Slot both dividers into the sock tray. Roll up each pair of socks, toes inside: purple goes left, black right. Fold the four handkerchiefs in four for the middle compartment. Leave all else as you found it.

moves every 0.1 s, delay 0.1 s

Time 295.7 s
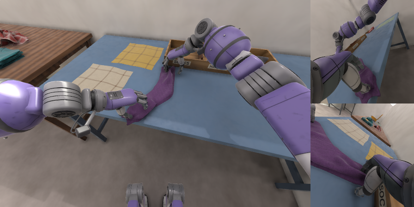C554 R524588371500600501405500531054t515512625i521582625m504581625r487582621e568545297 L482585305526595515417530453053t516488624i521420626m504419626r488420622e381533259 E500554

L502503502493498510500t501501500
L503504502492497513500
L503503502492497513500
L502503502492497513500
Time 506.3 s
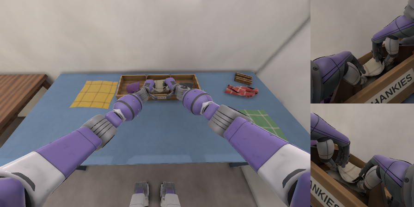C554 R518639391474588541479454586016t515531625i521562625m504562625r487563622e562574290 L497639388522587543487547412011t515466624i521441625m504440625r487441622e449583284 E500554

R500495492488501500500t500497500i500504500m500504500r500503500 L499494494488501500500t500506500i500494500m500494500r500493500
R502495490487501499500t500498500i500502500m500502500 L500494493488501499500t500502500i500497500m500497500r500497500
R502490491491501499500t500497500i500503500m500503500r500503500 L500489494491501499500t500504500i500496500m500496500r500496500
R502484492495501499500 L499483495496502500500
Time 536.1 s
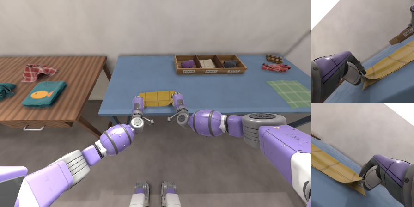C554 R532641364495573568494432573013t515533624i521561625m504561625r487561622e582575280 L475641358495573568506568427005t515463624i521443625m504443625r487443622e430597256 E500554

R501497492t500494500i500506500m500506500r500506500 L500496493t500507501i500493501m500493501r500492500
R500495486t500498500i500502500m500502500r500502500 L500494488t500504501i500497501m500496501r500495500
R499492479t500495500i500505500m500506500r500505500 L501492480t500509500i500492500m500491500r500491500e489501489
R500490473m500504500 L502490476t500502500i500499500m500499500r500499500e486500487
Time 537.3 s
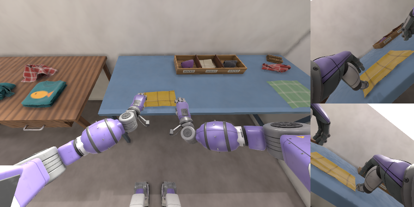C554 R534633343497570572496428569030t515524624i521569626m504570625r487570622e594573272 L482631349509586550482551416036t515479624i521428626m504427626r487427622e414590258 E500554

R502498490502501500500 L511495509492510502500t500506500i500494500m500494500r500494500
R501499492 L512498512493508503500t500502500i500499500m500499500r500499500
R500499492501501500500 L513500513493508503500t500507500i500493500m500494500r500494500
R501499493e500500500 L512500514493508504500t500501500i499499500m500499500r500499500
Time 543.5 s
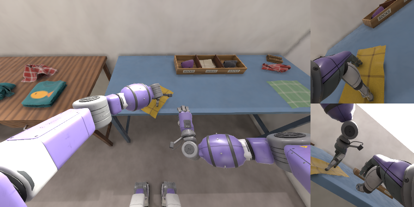C554 R535630329501565576500424565030t515524624i521569626m504570625r487570622e596576265 L503645368500600502507502400095t515508624i521398626m504398625r487397622e451571295 E500554

L499502498500486500500
L498502498500486500500
L498502498500486500500
L498502498500486500500m500500499
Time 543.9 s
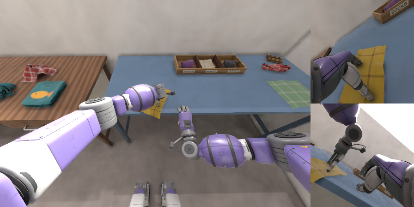C554 R535630329501565576500424565030t515524624i521569626m504570625r487570622e596576265 L502645367500600502527501404095t515508624i521398626m504398625r487397622e456572294 E500554

L498502498500486500500
L498502498500487501500
L498502498500488501500
L498502498500490500500m500499501
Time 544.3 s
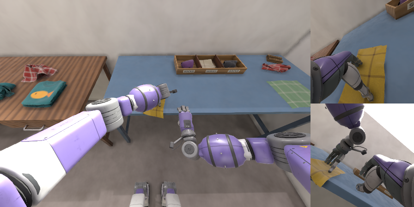C554 R535630329501565576500424565030t515524624i521569626m504570625r487570622e596576265 L501645366500600501543501410095t515509624i521398626m504398625r487397622e461572293 E500554

L499502498500492500500
L499501499500494500500
Lm500501500
Lt501499500
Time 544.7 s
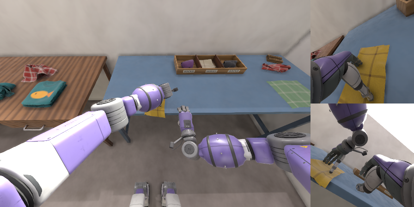C554 R535631329501565576500424565030t515524624i521569626m504570625r487570622e596576265 L501645366500600501554501416096t516508624i521398626m504397625r487397622e464571293 E500554

Lt500499500
hold
hold
L500502500
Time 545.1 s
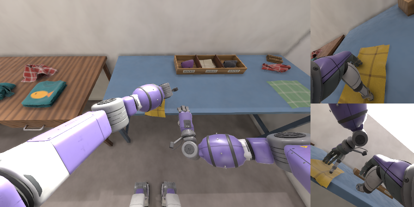C554 R535630329501565576500424565030t515524624i521569626m504570625r487570622e596576265 L501645366500600501554501416095t516508624i521398626m504398625r487397622e464571293 E500554

Lm500501501
L499502499500499500500
L499502499500498501500
L498502498499496501500t499499500
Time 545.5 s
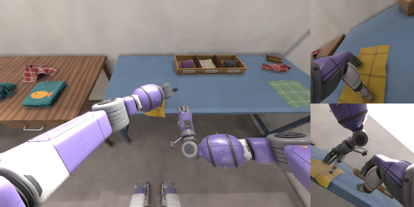C554 R535630329501565576500424565030t515524624i521569626m504570625r487570622e596576265 L501645366499600502555502417096t516508624i521398626m504397625r487397622e465571293 E500554

L498502498499495500500
L498502498500495500500
L498501498500496500500
hold
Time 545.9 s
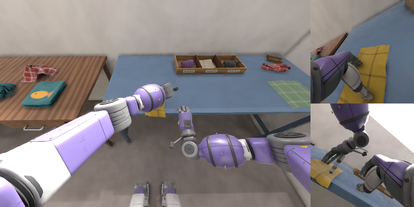C554 R535631329501565576500424565030t515524624i521569626m504570625r487570622e596576265 L500645365499600501561502421095t515508624i521398626m504398626r487397622e466571293 E500554

hold
R498500501501501501500t500499500i500501500r500501500 L499494499500501501500t500499501
R496500501t500497500i500502500m500502500r500502500 L499486499501504501500t500494502i500502501r501505500e483495507
R493500500i500503500m500503500r500503500 L498480499503507501500t500486503i500506502m500502500e474493509
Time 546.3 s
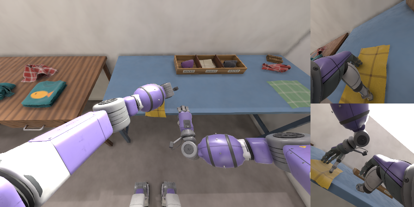C554 R535630329501564577501423564031t515524624i521570626m504570625r487570622e596577265 L500643365498600502560502420094t515507624i521398626m504398626r487398622e465571293 E500554

R492501500500499500500 L496479496504509502500t500486502i500507502m500503500r500504500
R493501501t500497500i500503500m500503500r500503500 L494485491506510503500t500502498i500500499m500503499r500501500
R494501501500498500500 L492491488508511503500t500507497i500498498m500504499r500501500
R494501501500498500500t500497500i500503500m500503500r500503500 L491495486509512503500t500507498i500497498
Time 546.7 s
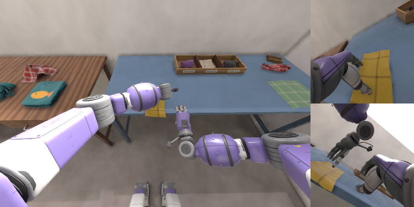C554 R531631329500564577500423564039t515520624i521574626m504574625r487574622e594578266 L497635362495599512546513412082t515500625i521405627m504402625r488402622e449571295 E500554

R494501501500498500500 L491496486509512503500i500496498m500502500r500502500
R494501501500498500500t500497500i500503500m500503500r500503500e497499505 L491496486509511503500
R494501501500497500500 L490496486509512503500t500499500m500502500r500502500
R494501501t500497500i500503500m500503500r500503500 L490497486509512503500
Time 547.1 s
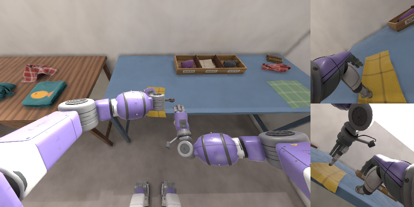C554 R529631330497564577498423564045t514517624i521577626m504577625r487577622e592578268 L493633356494596527529528408082t515502624i521405627m504405625r488404622e436572292 E500554

R494502500500498500500 L490497486509512503500t500496500i500493498
R494502501500498500500t501497500i500502500m500502500r500502500 L490497486509511503500t500489501i500497499m500503500r500501500e476497494
R494501501500497500500 L491498486509511503500t500497500i500496498m500503500r500503500
R491503502500497501500i500501500m500501500 L493501486510511501500i500503499r500503500
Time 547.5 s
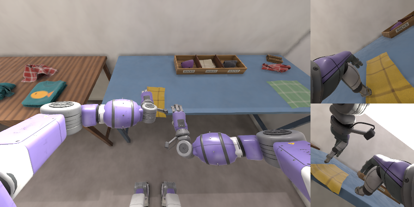C554 R526632330494564577496423564050t515514624i521579626m504579626r487580622e591578269 L489631350496591541511542410073t515495625i521405627m504408625r488406622e425571289 E500554

R489505502501496502500 L495504485510509498500t500500499i500503498m500504500r500505500
R488506502501495503500 L497507485511508496500
R488507502501495503500 L498509485512509496500t500496500i500506499m500505500r500505500
R487507502501495503500 L499510485511509496500t500494500i501500500m500502500
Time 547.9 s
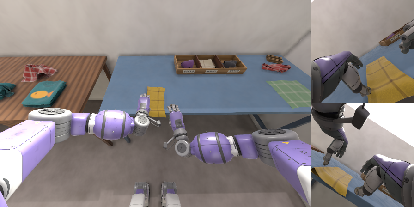C554 R521634331488563577494422562051t515514624i521580626m504580626r487580622e589579269 L488633345505584554502554416070t515495624i521409625m504411625r488411622e420573285 E500554

R487507502501495504500t500501500i500499500m500499500 L498510485511508496500t500488500i500503500m500504500r500504500e494507490
R487507502501495504500 L498509485511508496500t500497500i500504500m500504500r500504500
R488507502501495503500t500502500r500499500 L499509486511508496500t500497500i500507500m500505500r500505500
R487507503501494503500t500501500e490502506 L498510485512509496500i500504500m500505500r500504500
